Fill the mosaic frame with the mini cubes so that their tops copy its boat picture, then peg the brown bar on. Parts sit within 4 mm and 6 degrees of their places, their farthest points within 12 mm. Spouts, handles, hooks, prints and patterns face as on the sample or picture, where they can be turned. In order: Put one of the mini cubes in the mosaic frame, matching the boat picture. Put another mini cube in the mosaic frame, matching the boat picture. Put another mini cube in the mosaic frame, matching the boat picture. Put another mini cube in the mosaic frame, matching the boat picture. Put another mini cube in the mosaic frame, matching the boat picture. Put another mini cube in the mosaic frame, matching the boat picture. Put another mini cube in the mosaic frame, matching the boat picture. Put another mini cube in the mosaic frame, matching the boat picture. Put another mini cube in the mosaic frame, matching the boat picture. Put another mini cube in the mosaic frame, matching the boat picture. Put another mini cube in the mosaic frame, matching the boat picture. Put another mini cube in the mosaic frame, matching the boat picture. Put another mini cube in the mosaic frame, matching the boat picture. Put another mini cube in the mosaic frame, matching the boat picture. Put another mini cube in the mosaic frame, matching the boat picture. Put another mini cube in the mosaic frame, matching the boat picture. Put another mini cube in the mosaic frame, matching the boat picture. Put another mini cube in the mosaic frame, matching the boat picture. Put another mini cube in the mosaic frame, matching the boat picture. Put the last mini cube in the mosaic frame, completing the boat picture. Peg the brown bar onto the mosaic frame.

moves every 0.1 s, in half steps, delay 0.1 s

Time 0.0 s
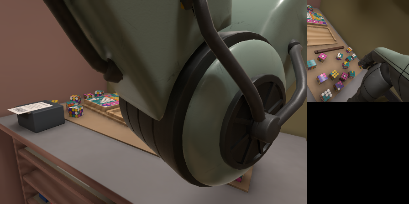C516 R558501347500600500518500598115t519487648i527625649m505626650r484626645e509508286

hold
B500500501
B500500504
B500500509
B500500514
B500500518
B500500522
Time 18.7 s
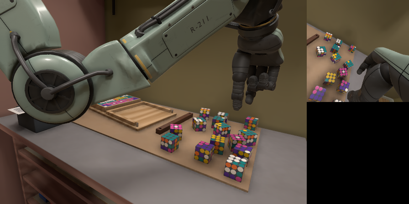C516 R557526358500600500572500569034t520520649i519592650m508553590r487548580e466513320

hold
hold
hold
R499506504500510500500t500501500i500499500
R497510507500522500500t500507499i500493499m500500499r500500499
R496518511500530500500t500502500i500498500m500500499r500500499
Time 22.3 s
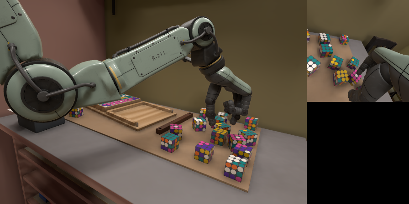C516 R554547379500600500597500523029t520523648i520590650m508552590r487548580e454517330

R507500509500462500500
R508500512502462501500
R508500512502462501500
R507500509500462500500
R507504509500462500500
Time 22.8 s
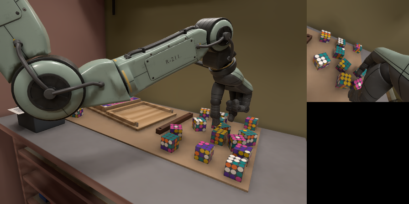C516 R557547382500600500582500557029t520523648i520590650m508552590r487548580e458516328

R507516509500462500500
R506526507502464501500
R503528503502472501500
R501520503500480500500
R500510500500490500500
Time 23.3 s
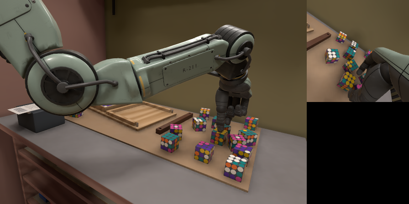C516 R558553384500600500560500580029t520523648i520590650m508552590r487548580e464513328

hold
R500500500
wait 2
Re500506500
Re502514501
Re504520501
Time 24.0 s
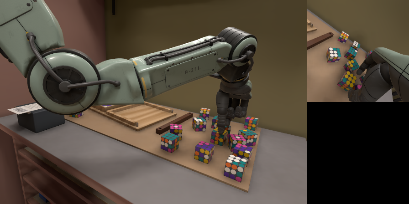C516 R558554384500600500558500581029t520523648i520590650m508552590r487548580e465513328

Re504520501
R500500500
hold
hold
hold
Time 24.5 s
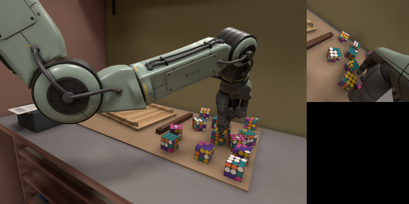C516 R558554384500600500558500581029t520523648i520590650m508552590r487548580e466517328

R503506510500504500500
R507514516500508500500
R504524512500506500500
R502528505500504500500t500501500i500499500
R500524500t500504500i500496500
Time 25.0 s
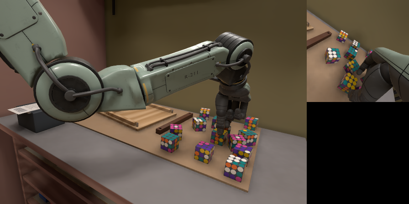C516 R559557386500600500561500579029t520523648i520590650m508552590r487548580e466516329

R500516500
R500508500t500504500i500496500
R500504500t500503500i500496500
Rt500503500i500496500
Rt500499500i499500500
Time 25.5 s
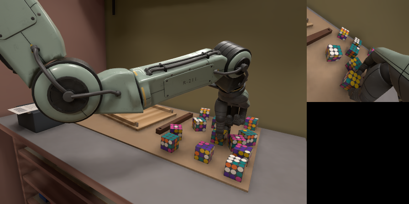C516 R559561386500600500562500579022t520527648i520585650m508552590r487548580e465517329

Rt500503499i500496499m500500499r500500499
Rt500508498i501491498m500500496r500500496
Rt501512498i502488498
R500492500m500500496r500500496
R500484500t501512498i502489498m500500496r500500497
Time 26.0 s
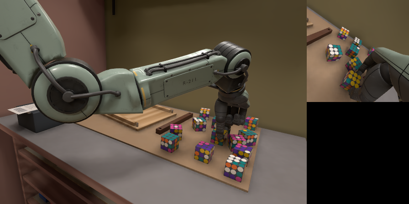C516 R559561386500600500562500579020t520529648i520583650m508553586r487548577e465517329

R500472500i501488497m500500496r500500497
R499460502m500500496r500501497
R499452502m500500496r500501497
R499452502500498500500
R491452512500490500500m500500497r500501497
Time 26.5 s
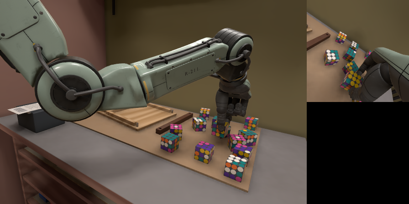C516 R559552386500600500562500579020t520529648i520583650m508553580r487549572e467516329

R480456522500480500500
R467474539500470500500m500501498r500501497
R458490552500466500500
R449498564499464502500
R442500572499464502500
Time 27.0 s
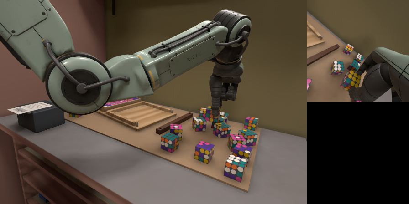C516 R553544394501600500544500590020t520529648i520583650m508554577r486551568e469514333

R438500575500466500500
R438500575502466501500
R439498573502464501500
R439498573502464501500
R438500575499466502500
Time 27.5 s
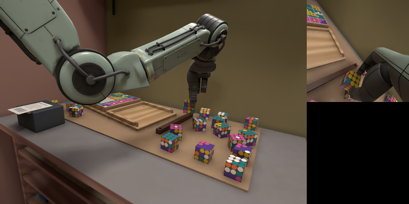C516 R536543415501600500512500599020t520529648i520583650m508554576r486551567e468512341

R438500575499466502500
R441498573502464501500
R439500573502464501500
R439500573502466501500
R439500573502466501500
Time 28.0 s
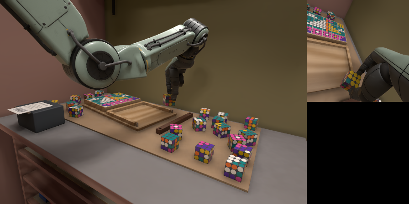C516 R519544435500600500477500597020t520529648i520583650m508554576r486551567e468507353

R439498573500466500500
R438498575500464500500
R440498575502464501500
R442498572502466501500
R450500560502466501500
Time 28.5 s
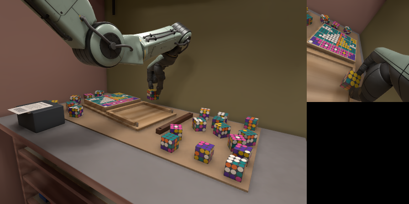C516 R502544456500600500446501584020t520529648i520583650m508554576r486551567e468497368

R459502548502466501500
R474508533500474500500
R486512518500482500500
R493508506
hold
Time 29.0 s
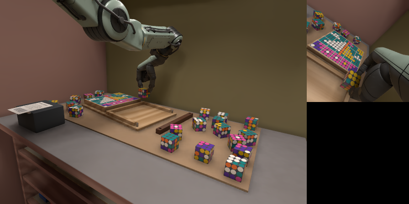C516 R492546468500600499425501566020t520529648i520583650m508554576r486551567e469482381

R500500500
hold
hold
R503514497499502502500
R506528496
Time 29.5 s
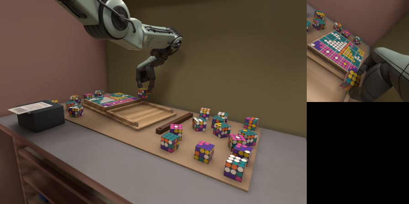C516 R492546468500600500425500566020t520529648i520583650m508554576r486551567e469482382

R505534498499502502500
R502532501
R499530502
R499526504t501509498i501492498r500501500
R500518504t500503500i500497500e506480511
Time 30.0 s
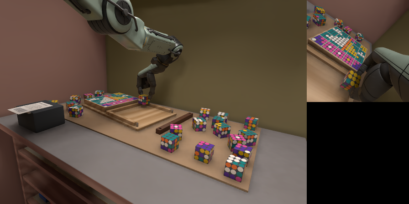C516 R493554467499600499426500567020t520529648i520583650m508554576r486551567e471478383

R500512504t500499500i500501500r500499500e503482508
R501506503r500499500e502486505
Rt500499500e501492503
R500500500t500499500i500501500
Rt500497500i500503500
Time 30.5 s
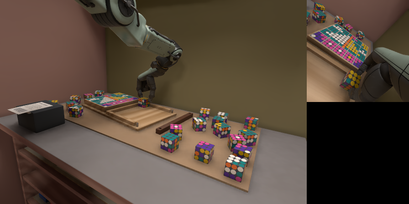C516 R493558468499600499426500567023t520527648i520585650m508554576r486550567e472473386

Rt500496500i500504500
Rm500499503r500499503
Rm500500507r500499506
Ri500501500m500498509r500499509
Rm500500507r500499507
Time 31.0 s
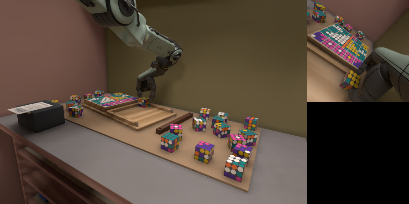C516 R493558468499600499426500567029t519523648i520589650m508553580r487549571e472473386

R500492500m500500505r500499505
R500482500m500501504r500500503
R500470500r500500502
R498464499m500500501
R493470497501504498500
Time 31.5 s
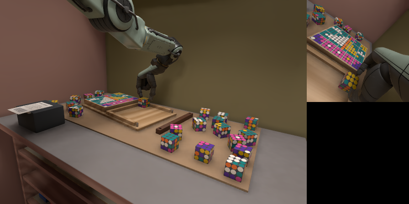C516 R493554468499600499426500567029t520523648i520590650m508553589r487548579e471477384

R486480492501510496500
R480488490503512497500
R478490489503512499500
R471494486503514497500
R464498482504518495500
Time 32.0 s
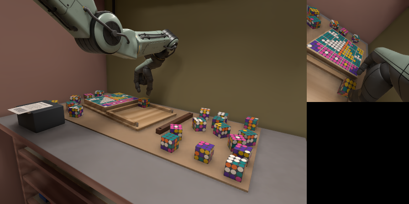C516 R489548467501600502432500573029t520523648i520590650m508553589r487548580e464492376

R461502480504518495500
R453502477504518495500
R444502473502520494500
R436502471502522494500
R430500466505526493500
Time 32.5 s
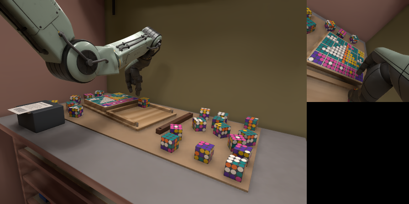C516 R478548461507600505446500584029t520523649i520590650m508553589r487548580e451510364

R420500462506528491500
R413502459504528491500
R407502457502530490500
R405502456502532490500
R405502456502532490500
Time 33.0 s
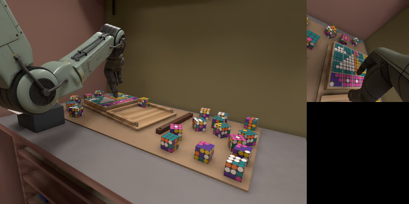C516 R456548450517598506470500596029t520523649i520590650m508553589r487548580e432523345

R407502457502532490500
R409502458500532489500
R417508461498530488500
R429522468498532488500
R445532476500530489500
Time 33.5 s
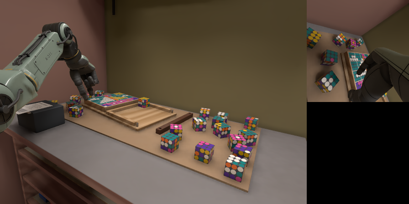C516 R431548438528596500501500600029t520523649i520590650m508553589r487548580e419528330

R463528485498522493500
R480518492497514497500
R493508497
hold
R500500500500500500500
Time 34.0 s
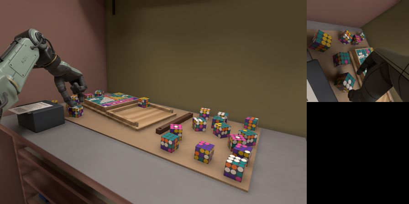C516 R422554434534594493519500598029t520523649i520590650m508553589r487548580e416529328

hold
hold
R500508500
R500516500
R500524500
R500526500t500501500i500499500
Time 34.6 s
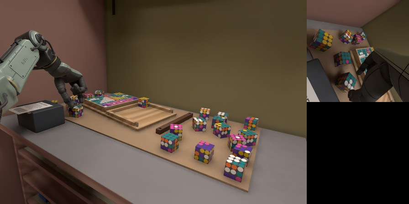C516 R422556434534594493519500598029t520523649i520590650m508553589r487548580e416529327

R498524499t500505500i500496500
R498518499
R500508500t500504500i500496500
Rt500503500i500496500
Rt500503500i500496500
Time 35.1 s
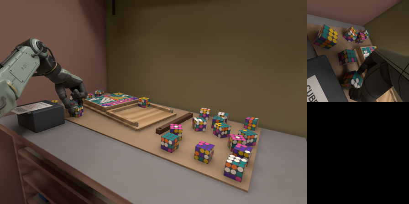C516 R422561434534594493519500598023t520527649i520586650m508552589r487548580e416529326

hold
Rt501507498i501493498m500500497r500500497
Rt501512497i502489497m500500496r500500496
Rm500500496
R500494500t500512498i501489498m500500496r500500497
R500484500m500500496r500500497
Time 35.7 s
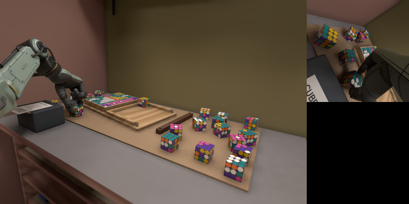C516 R422561434534594493519500598019t520529648i521584649m508553585r487548576e416529326

R500472500m500500496r500500497
R500462500t501511498i501488498m500500496r500501497
R500454500m500500496r500501497
R504450501500498500500
R516452504500490500500m500501497r500501497
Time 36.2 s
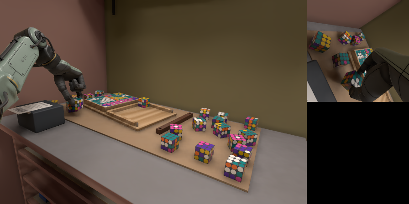C516 R422551434533594494519500598019t519530648i520584650m508553578r487549571e416529328

R534458507500482500500
R556472511500474500500
R575488517500468500500r500502499
R591498521500468500500
R601500523500468500500
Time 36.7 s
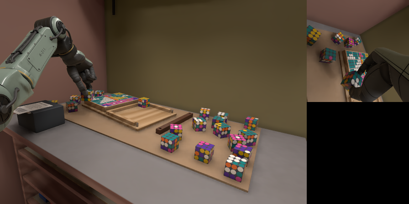C516 R436544437534594501496500600020t520530648i520584650m508554576r487551568e419528330

R604500524501468498500
R606500525501468498500
R606500525500468500500
R608500526500466500500
R608500526501466498500
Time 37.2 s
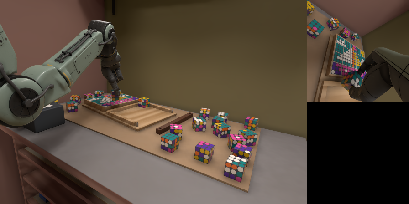C516 R465544445532594511466500594020t520530648i520583650m508554576r487552567e430526339

R608500526501468498500
R606498525500468500500
R605498522500468500500
R593500520500468500500
R573502516500468500500
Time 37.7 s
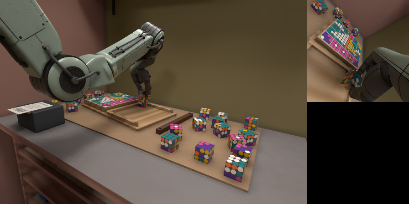C516 R494544452527594521438500578020t520530648i520583650m508554576r487552567e450516353

R549506511501474498500
R528512507501482498500
R512510503500490500500
hold
hold
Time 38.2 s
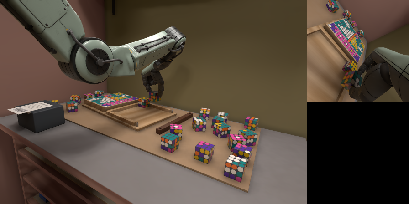C516 R504546454522594526425500566020t520530648i520583650m508554576r487552567e462507360

hold
hold
R500514500
R503528499499502502500
R503534499
R500532500
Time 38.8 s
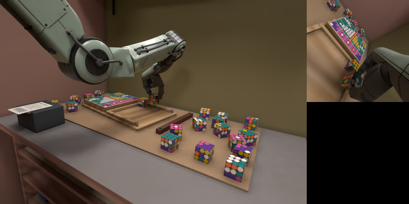C516 R504550454522594525425500566020t520530648i520583650m508554576r487552567e462507359

R500530500
R500526500t501508498i501491498
R501518503t500503500i500497500
R501512503t500499500i500501500
hold
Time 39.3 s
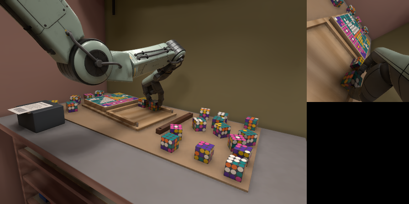C516 R505557454522594525425500566021t519529649i520584650m508554576r487552567e462508359

R500502500i500501500
Rt500499500
R501500498502500501500t500497500i500503500
R503496497511500511500t500494500i500505500m500499504r500498503
R504494495519498523500t500496500i500503500m500498508r500497507
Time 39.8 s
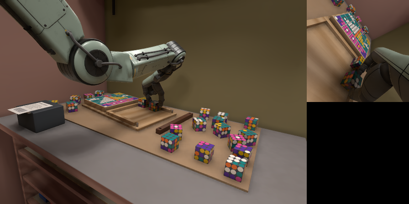C516 R505558454521594527425498566025t519526649i520587650m508554576r487552568e462508359

R506494491524498527500m500498509r500497508
R506494491526500527500m500500508r500499507
R500498494523500528500m500501505r500500505
R494500498522500526500m500501503r500500503
R486500509513500516500m500501502
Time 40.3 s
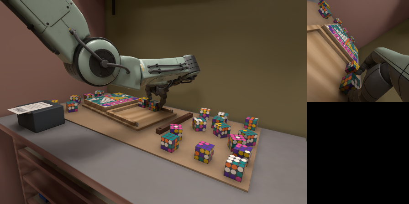C516 R504556454497588547429465562029t519523649i520590650m508552588r487549578e467507355

R477500519r500500501
R474500522
R478502517
R485500511
R493498508
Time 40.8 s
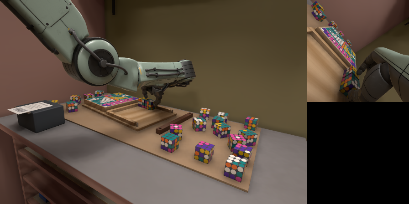C516 R499556458493586550431460560029t519523649i520590650m508553589r487549580e466507355

R497500503
hold
hold
hold
R501494498498500495500
R503486499493500491500
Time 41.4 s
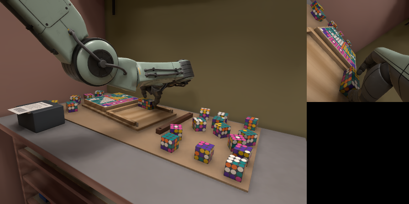C516 R498556459493586550431460560030t519522649i520590650m508553589r487549580e465507356

R500472500485500483500
R497462501482502480500
R487468501485510488500
R475478499491522496500
R458488496491530501500
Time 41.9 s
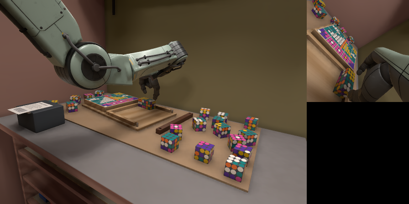C516 R497549458507592538431477568030t519522649i520590650m508553589r487549580e461509356

R448494497493534502500
R435500496492536503500
R427500495492536503500
R425500494492536503500
R425500494494536504500
